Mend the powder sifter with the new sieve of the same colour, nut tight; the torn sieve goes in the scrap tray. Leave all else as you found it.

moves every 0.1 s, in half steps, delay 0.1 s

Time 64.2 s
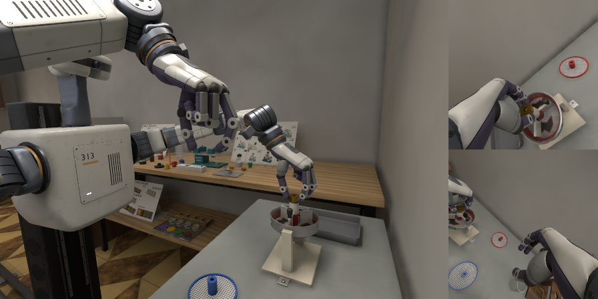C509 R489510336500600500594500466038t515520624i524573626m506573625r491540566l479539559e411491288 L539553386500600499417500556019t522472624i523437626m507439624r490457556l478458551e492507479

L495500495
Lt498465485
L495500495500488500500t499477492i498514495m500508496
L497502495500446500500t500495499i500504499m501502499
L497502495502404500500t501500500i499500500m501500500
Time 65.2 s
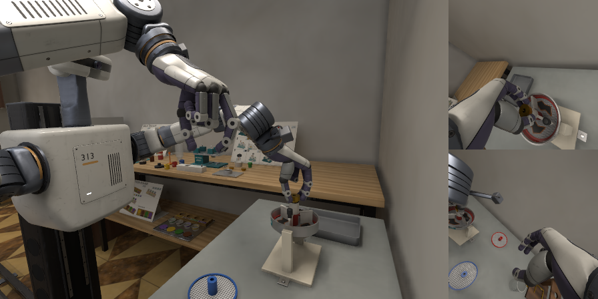C509 R489510336500600500594500466038t515520624i524573626m506573625r491540566l479539559e411491288 L539553385500600499410499457022t520474625i524437626m507436626r490459560l479460555e493502458

L496502501504378501500t499483496i499507498r500500497l501499498e476512375
L496502501502394500500t501485496i499506498r500500497e469504388
L496500501502410500500t502483496i499507498m500510496r500500497l500500498e465502399
L496502499500430502500t501487497i499505499m500508497e464502415
L496500497500486502500t499495499i500502499m500503499r500500499l501500500
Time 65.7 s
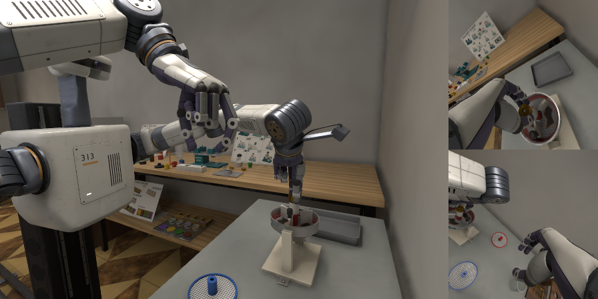C509 R489510336500600500594500466038t515520624i524573626m506573625r491540566l479539559e411492288 L539553385500600500477500403020t520472625i524438625m506436626r490459560l479460554e487503431

L496500497500546500500t498501500i500499500m500499500r500500501l500500501
L498502500500592500500t498504500i500497500m500497500
L498500500500614502500t498506500i499495500m500495500r500500501l500500501
L498500500500624502500t497507500i499492500m500493500r500500502l500500502e515456621
L498498500498628502500t497503500i500494500m500496500
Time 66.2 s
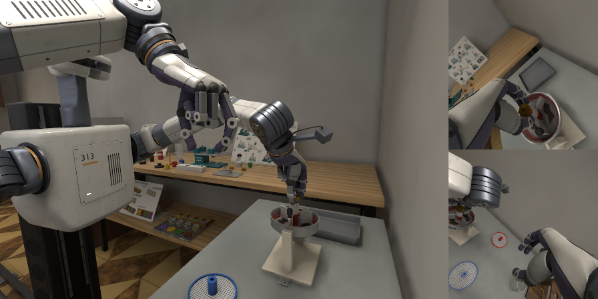C509 R489510336500600500594500466038t515520624i524573626m506573625r491540566l479539559e411492288 L539553385500600501433500426029t518477625i524434626m506432626r490460561l478460555e487495438

L498500500498628500500t497500500i500497500r500500502e510486626
L500500500498628500500r500500502l500500502
L500500500498624500500r500500502e506520615
L502500500498620500500r500500502
L500500500498616500500r500500502l501500501
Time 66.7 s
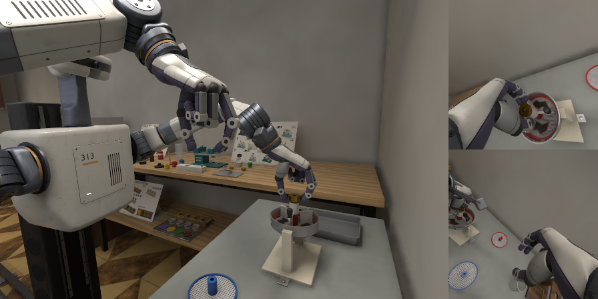C509 R489510336500600500594500466038t515520624i524573626m506573625r491540566l479539559e411492288 L539553385500600501402500520034t515478625i524429626m506429626r490460564l478460558e489493467

L502500502498608500500r500500502
L504498503498602500500e508552540
L504500501498598502500l500501501
L502500498498598502500e519580498
L502500498500598502500e524600470
